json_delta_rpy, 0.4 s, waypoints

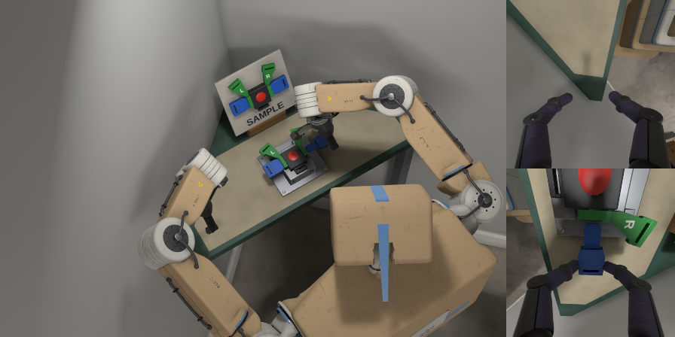R 463 -194 63, -2 -16 -99, 100 -6 -1, 34, tips 0 -25 146, 0 26 146. L 430 220 133, 0 11 -99, -99 -12 -1, 56, tips 0 36 146, 0 -36 146. Base. Camera -290 369 1877, 39 -17 -90, -55 -83 -8

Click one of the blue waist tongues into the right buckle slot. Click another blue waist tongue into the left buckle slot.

{"right": {"position": {"x": -0.1, "y": 5.8, "z": 1.1}, "rotation": {"roll": 0.1, "pitch": 0.8, "yaw": -0.5}, "grip": 0.15, "thumb": {"thumb_x": 0.0, "thumb_y": 19.8, "thumb_z": -6.7}, "index": {"index_x": 0.0, "index_y": -30.2, "index_z": -11.9}}, "left": {"position": {"x": 0.0, "y": -0.1, "z": -0.1}, "thumb": {"thumb_x": 0.0, "thumb_y": -0.7, "thumb_z": -0.3}, "index": {"index_x": 0.0, "index_y": -0.8, "index_z": 0.0}}}
